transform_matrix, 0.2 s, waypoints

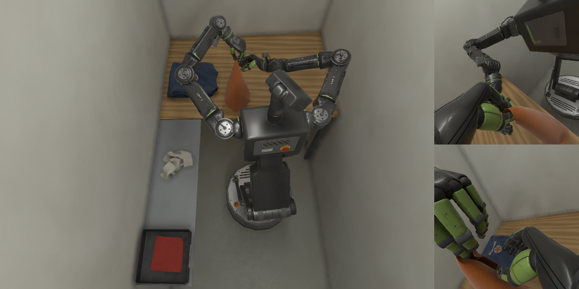R 470 79 367, 3 88 -47, 100 -3 0, 30, tips 15 24 124, 21 70 125, 4 70 126, -12 70 122, -27 72 110. L 442 101 448, 0 1 -100, 43 90 1, 0, tips 17 -41 125, 23 -51 126, 7 -49 126, -12 -47 121, -28 -49 110. Base. Camera -580 245 1489, 46 1 -89, -10 -99 -7
right matrix: 0.013 0.999 0.031 0.470 0.470 -0.034 0.882 0.079 0.883 0.003 -0.470 0.367; gripper: 0.030; thumb: 0.015 0.024 0.124; index: 0.021 0.070 0.125; middle: 0.004 0.070 0.126; ring: -0.012 0.070 0.122; little: -0.027 0.072 0.110
left matrix: -0.904 0.427 0.000 0.442 0.427 0.904 0.006 0.101 0.002 0.006 -1.000 0.448; gripper: 0.000; thumb: 0.017 -0.041 0.125; index: 0.023 -0.051 0.126; middle: 0.007 -0.049 0.126; ring: -0.012 -0.047 0.121; little: -0.028 -0.049 0.110
base: 0.000 0.000 0.000

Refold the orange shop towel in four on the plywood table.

right matrix: 0.013 0.999 0.032 0.472 0.469 -0.035 0.882 0.090 0.883 0.004 -0.469 0.364; middle: 0.004 0.070 0.125; little: -0.028 0.072 0.109
left matrix: -0.904 0.427 0.000 0.442 0.427 0.904 0.005 0.102 0.002 0.005 -1.000 0.448; thumb: 0.019 -0.077 0.105; index: 0.018 -0.030 0.115; middle: 0.005 -0.037 0.119
